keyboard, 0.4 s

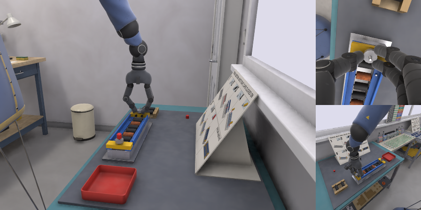R -80 352 1060, 0 100 0, 100 0 1, 16, tips 0 -20 176, 15 19 178, -15 18 178. Base. Camera 442, 0 30 95, 100 -1 0

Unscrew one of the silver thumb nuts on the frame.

> d1 r5 w1 e22 z8 thumb 0 -11 3 index 0 11 2 middle 0 9 3
